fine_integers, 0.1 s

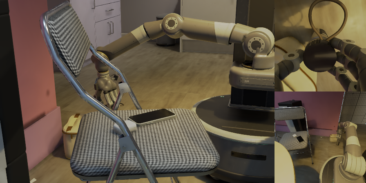R 54 -733 230, -7 4 -100, 37 93 1, 58, tips 0 -42 175, 30 26 178, 0 39 178, -30 24 178. Camera 1738 27 916, -90 -31 -31, -32 95 -2
5361,-73296,23044,-5754,-30107,-333,5774,0,-4211,17524,3034,2611,17818,0,3893,17760,-3034,2417,17790

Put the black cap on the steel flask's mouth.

5385,-73293,23056,-5751,-30107,-333,4317,0,-1518,16826,3034,1118,17387,0,2429,17458,-3034,968,17282
